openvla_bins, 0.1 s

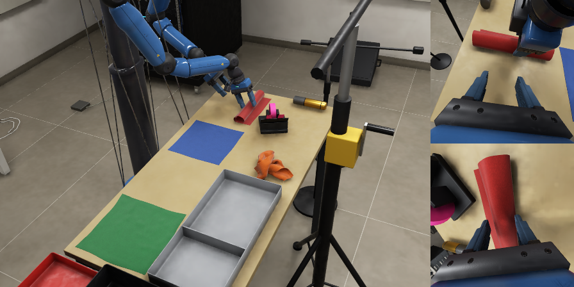R 156 -187 2100, 38 83 41, -80 8 59, 54. L 57 -260 2166, 67 73 14, -46 56 -69, 60. Base. Camera 1165, -6 -80 -60

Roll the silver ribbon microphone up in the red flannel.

130 131 129 128 128 128 146 128 128 128 128 128 128 162 128 128 128
